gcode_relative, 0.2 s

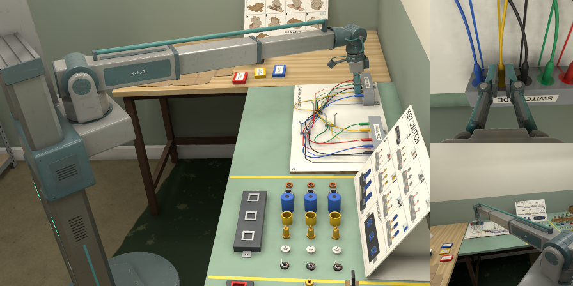R 1049 -200 59, 6 -5 -100, 64 77 1, 10. Base. Camera -263 -1523 1005, 38 76 -53, 85 -51 -12

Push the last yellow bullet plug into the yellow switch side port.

G91 G1 X0.0 Y0.0 Z0.0 A0.0 B0.0 C0.0 S24.8
